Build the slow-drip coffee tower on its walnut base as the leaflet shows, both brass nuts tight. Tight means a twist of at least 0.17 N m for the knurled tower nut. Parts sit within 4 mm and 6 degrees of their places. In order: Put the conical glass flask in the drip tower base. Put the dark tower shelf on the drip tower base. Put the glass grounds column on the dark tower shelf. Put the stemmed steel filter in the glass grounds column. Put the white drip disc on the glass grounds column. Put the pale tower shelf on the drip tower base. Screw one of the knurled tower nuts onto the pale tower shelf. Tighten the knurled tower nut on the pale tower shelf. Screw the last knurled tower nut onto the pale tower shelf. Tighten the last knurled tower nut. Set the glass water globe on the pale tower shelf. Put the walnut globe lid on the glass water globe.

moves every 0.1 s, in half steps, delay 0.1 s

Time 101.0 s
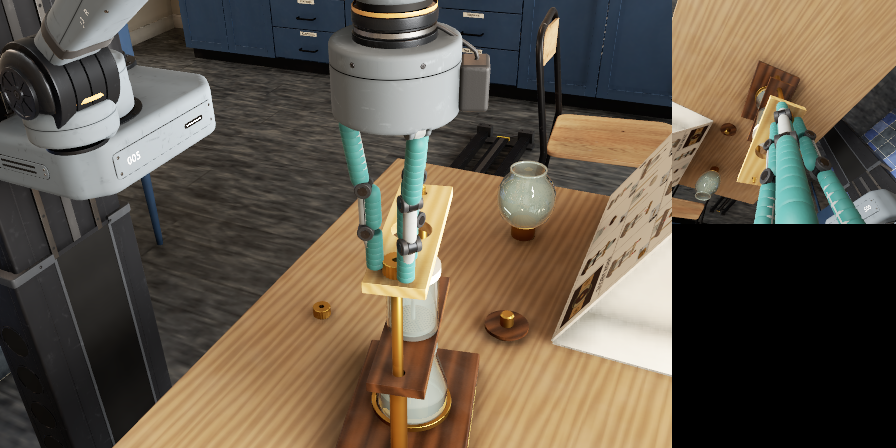C531 R511587383500600500428500430022e463517417

R500500503500610500500
R502500504498610499500e497502500
R502500504497612500500
R502500504500612500500
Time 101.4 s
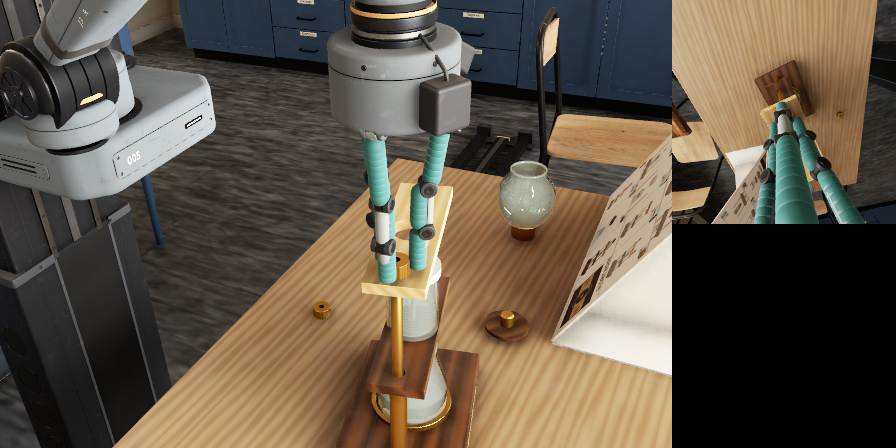C531 R511587383500600500400500506022e463517417

R502500504500610500500
R503500503498610499500
R503500503498610499500e498506499
R503500503498610499500
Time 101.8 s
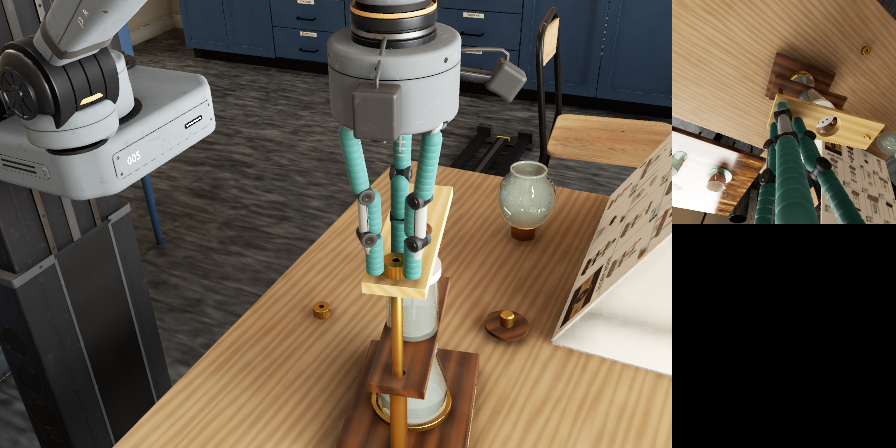C531 R511587383500600500437500578022e463517417

R503500503500612500500
R503500503500612500500
R502500501498610499500
R502500501498610499500e497506497
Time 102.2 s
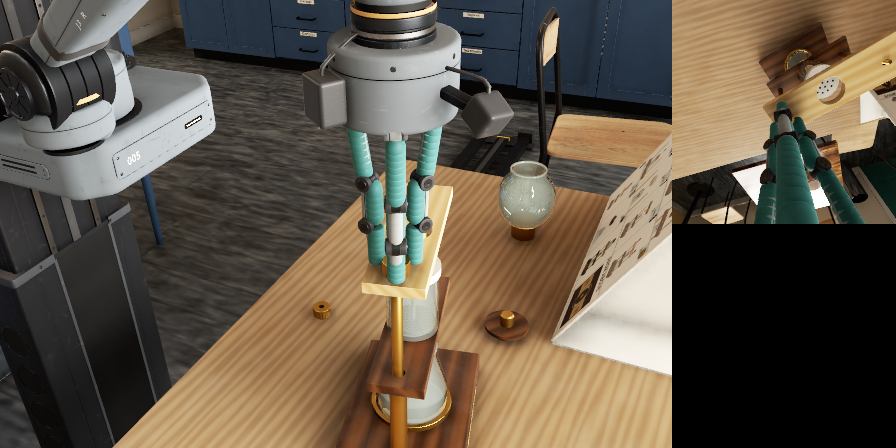C531 R511587383500600500516500599022e463518417

R502500501499610502500
R502500501500602500500
R502500501500564500500
R502500501500524500500
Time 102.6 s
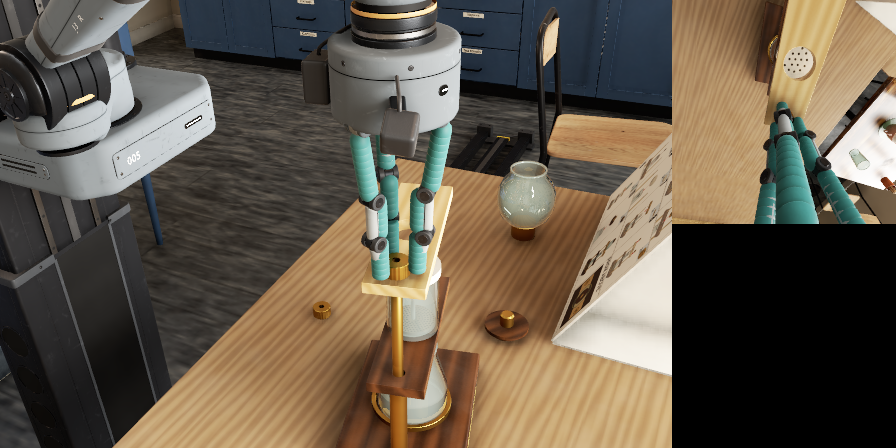C531 R511587384500600500579499561022e462519416

hold
hold
R502500501500500500510
hold
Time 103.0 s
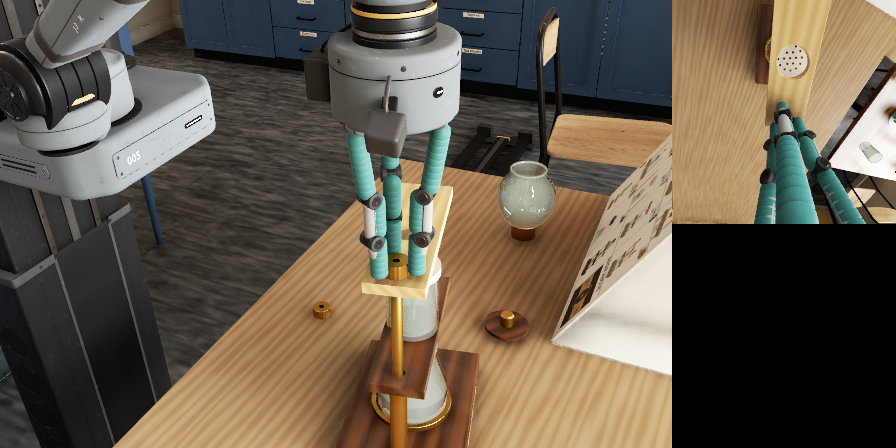C531 R511587384500600500582499557023e462519416

hold
hold
R497500497500492500500
R498500499500454500500
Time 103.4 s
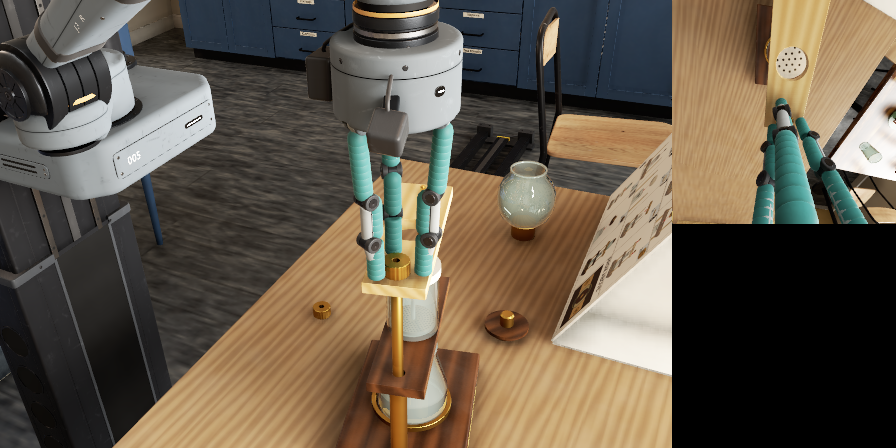C531 R511587384500600500582499558032e462519416

R500500500500412500500
R500500500500394500500
R500500500500390500500
R500498500500388500500e500502500
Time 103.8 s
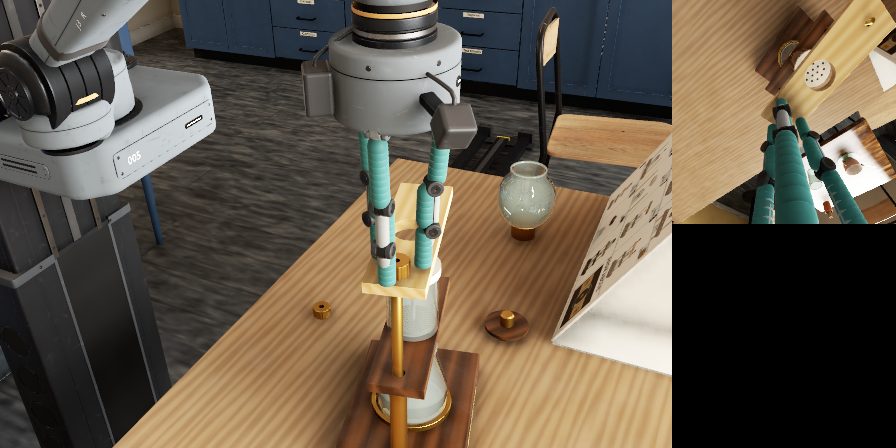C531 R511587384500600500531500595032e462518417

R500500500500390500500
R500500500500390500500
R500500500502390501500
R500500500502390501500
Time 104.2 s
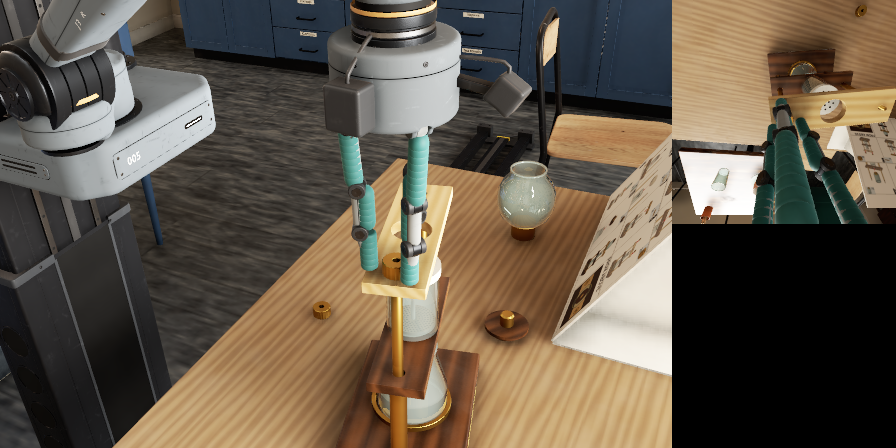C531 R511587384501600500451500587032e462518417

R500500500500388500500
R500500500500390500500
R500500500502390501500
R500500500502388501500e500504497
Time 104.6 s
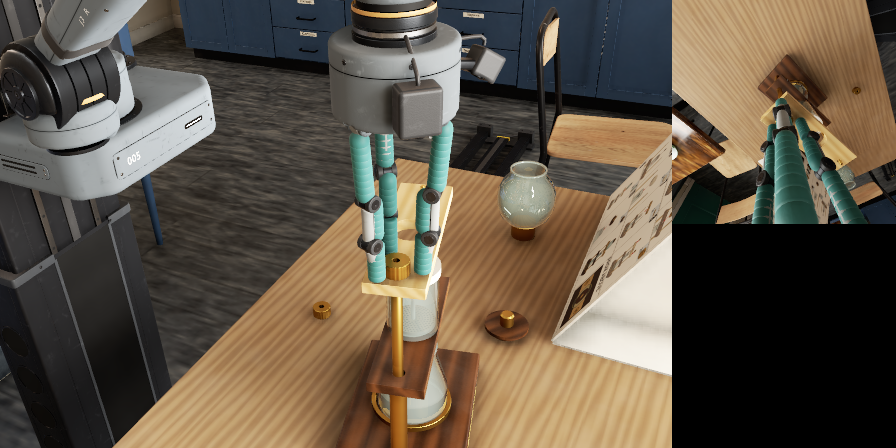C531 R511587384500600500402500522032e463517417

R500500500500388500500
R498500499500390500500
R500500500502390501500
R502500501502390501500
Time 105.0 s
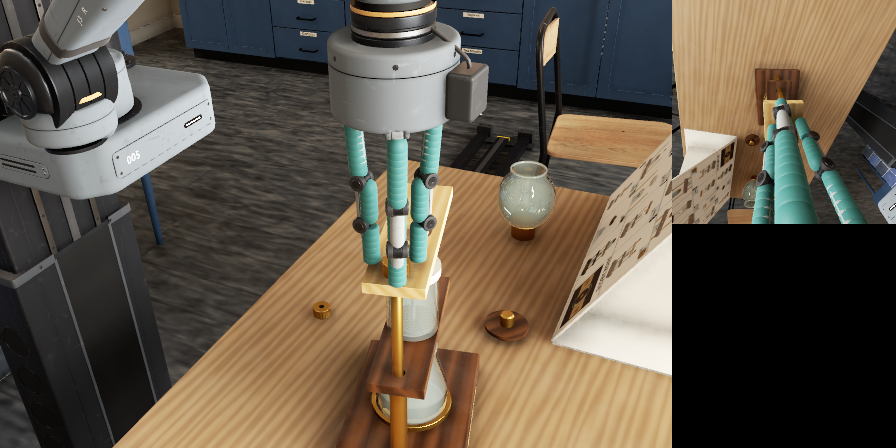C531 R511587384500600500418500442032e463517417

R502500501502390501500
R498500499500390500500e500504497
R498500499500390500500
R498500499502390501500
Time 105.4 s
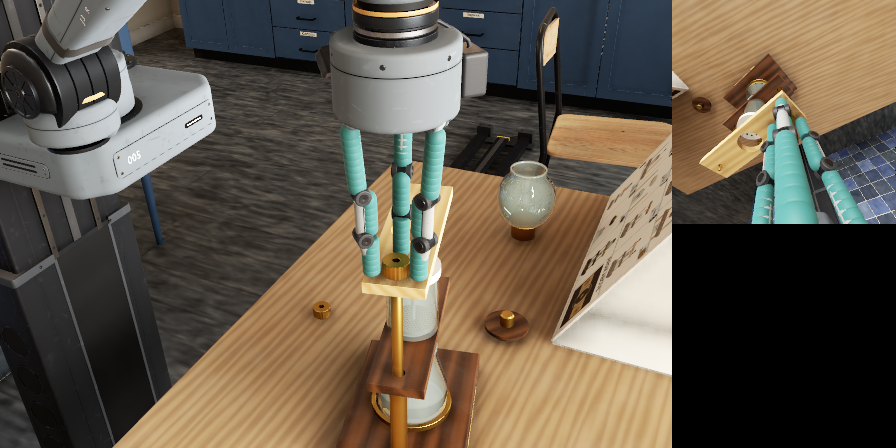C531 R511587384500600500488500401032e463516417

R502500501502390501500
R502500501502390501500
R500500500500390500500
R498500499500388500500
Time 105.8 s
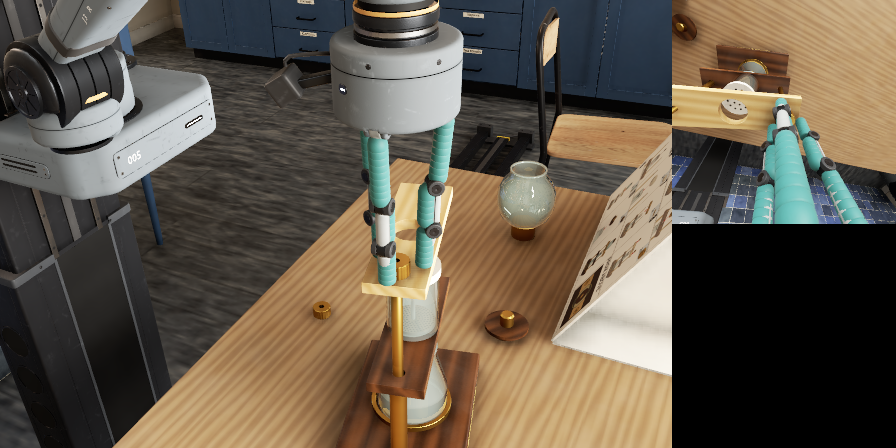C531 R511587384500600500565500424032e463516418

R500500500502388501500e500506497
R502500501502390501500
R500502500500398500500
R498500499500436500500
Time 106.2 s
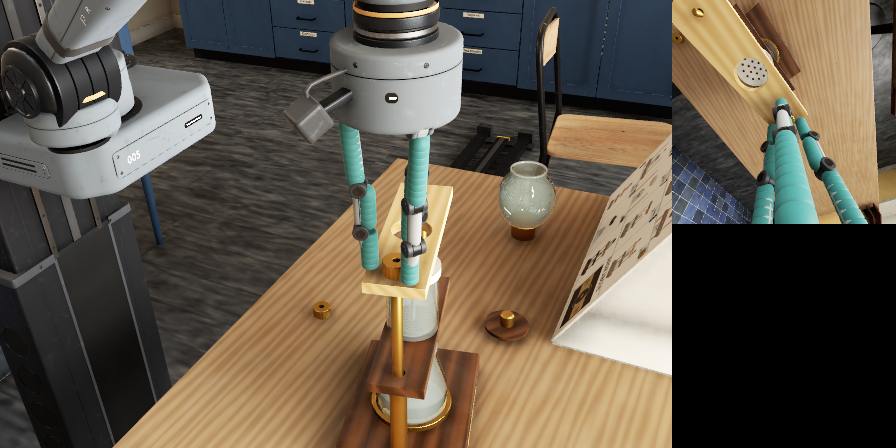C531 R511587384500600500600500496032e463516417

R500498500500478500500
R500500500
R500500500500500500500
hold
R500500500
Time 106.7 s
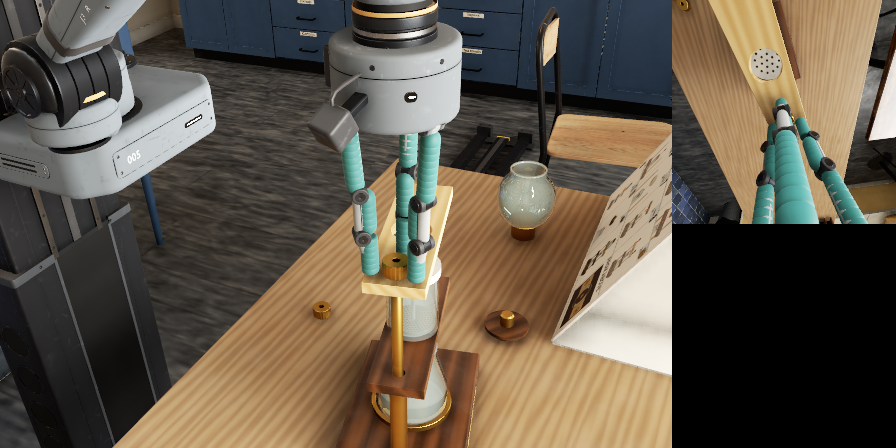C531 R511587384500600500599500515032e463516417

R500500500500500500481
hold
hold
hold
hold
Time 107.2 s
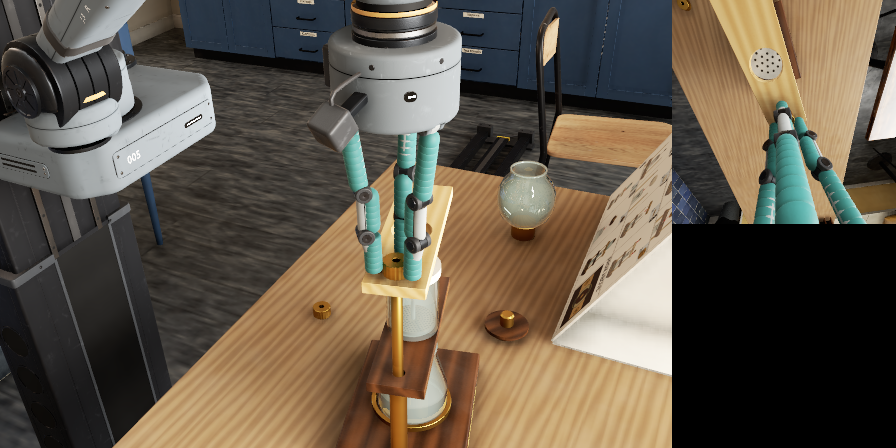C531 R511587383500600500599500515024e463516417

hold
hold
hold
R503500503500508500500
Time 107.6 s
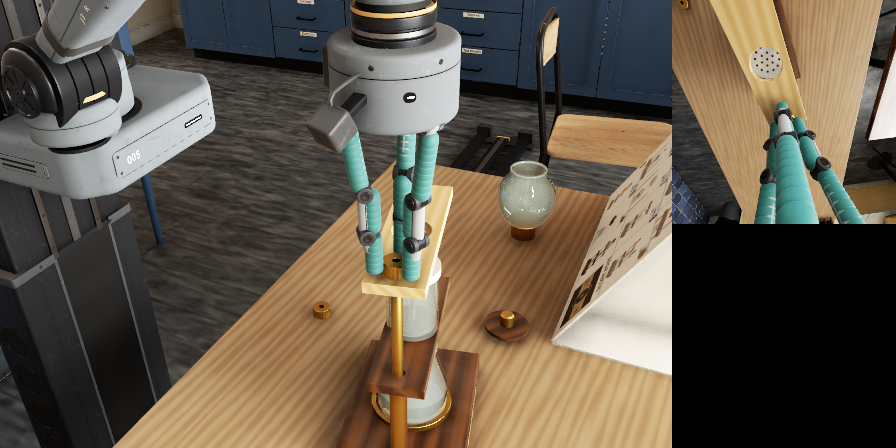C531 R511587383500600500599500515022e463516417

R503500503500546500500
R503500503500584500500
R503500503500604500500
R502500501500608500500e498506499
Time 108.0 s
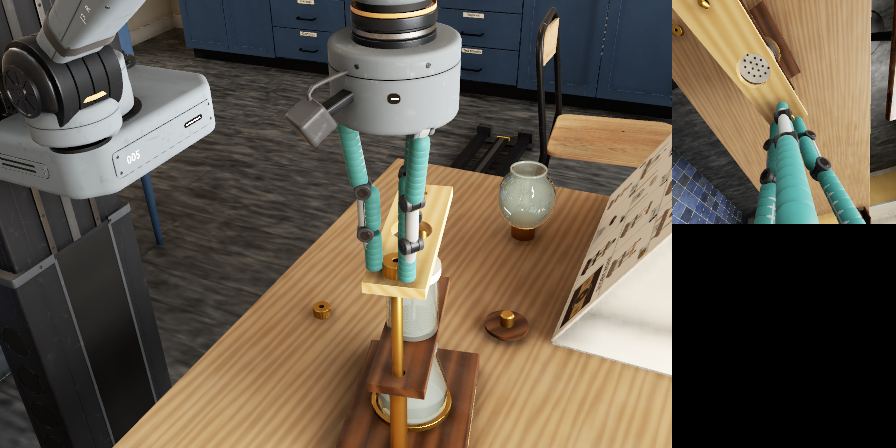C531 R511587383500600500599500483022e463516417

R502500501498608499500
R502500501498608499500
R502500501500608500500
R502500501500606500500
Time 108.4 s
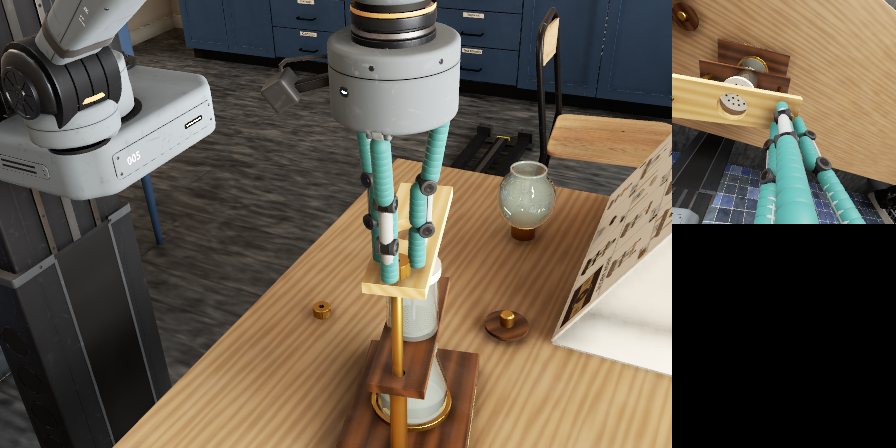C531 R511587383501600500556500417022e463516417

R502500501500606500500e498504499
R502500501500606500500
R502500501497608500500
R502500501497608500500
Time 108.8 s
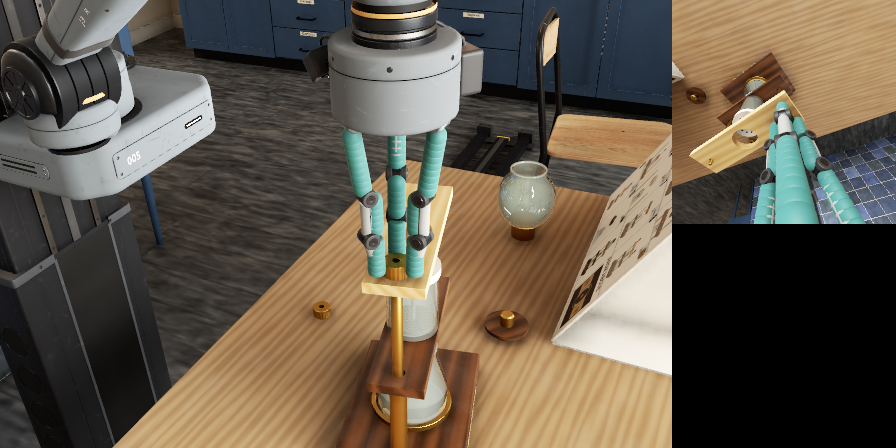C531 R511587383500600501480501402022e463517417

R502500501500610500500
R500500500501614498500e497506495
R500500503501616498500
R502500504498608499500
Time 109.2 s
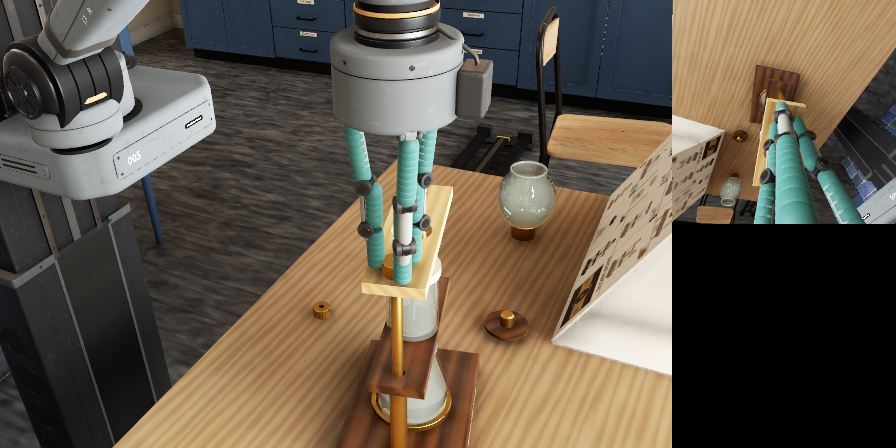C531 R511587383500600500417500445023e463517417

R503500503500570500500
R502500501500530500500
hold
hold
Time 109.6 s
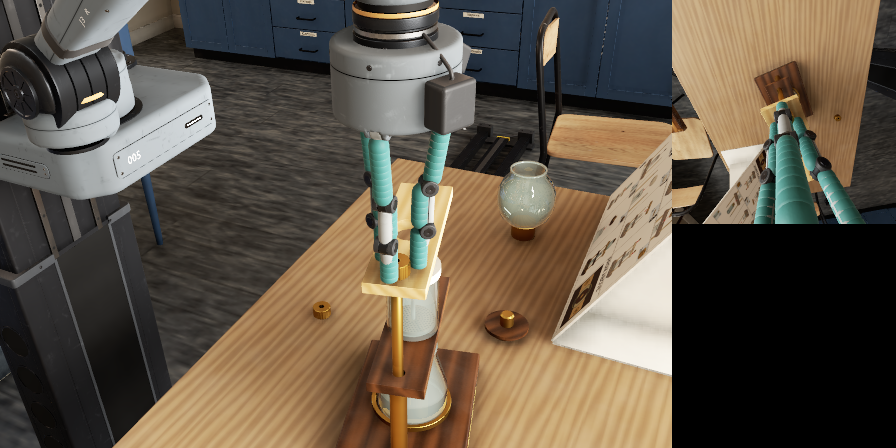C531 R511587383500600500400500491022e463517417

R499500502500502500520
hold
hold
hold
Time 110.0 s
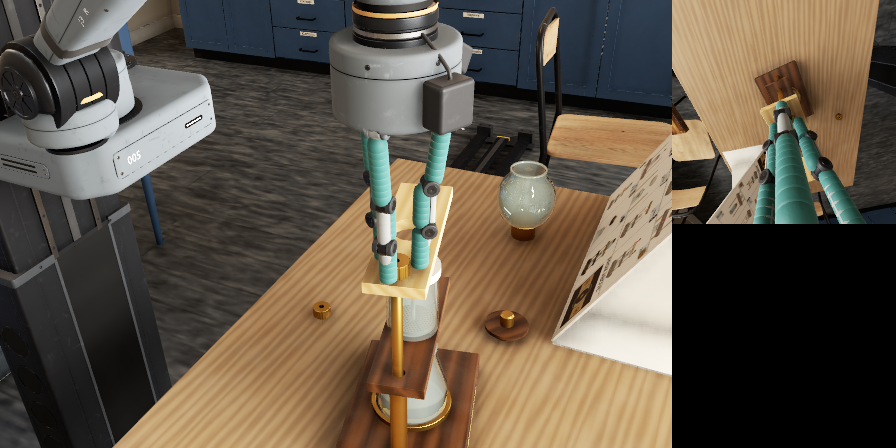C531 R511588384500600500400500492029e463517417

R501500498
hold
R500500500
hold
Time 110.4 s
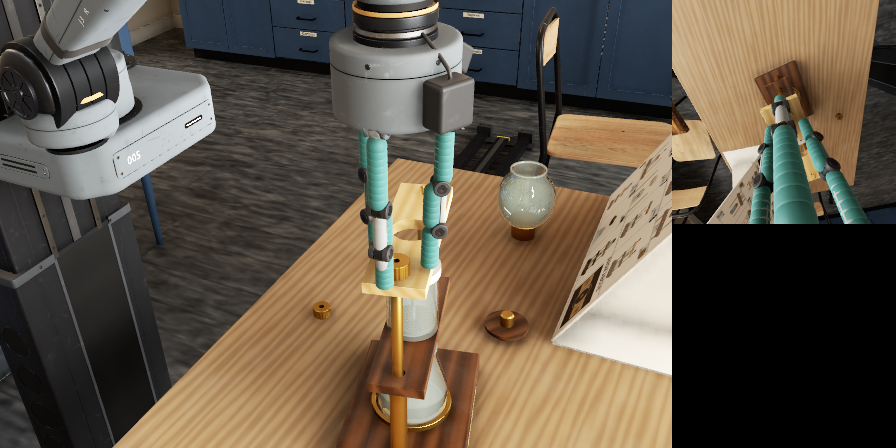C531 R511587384500600500400500493042e463517417

hold
hold
R500500500500464500500
R500500500502430501500
R500500500502416501500
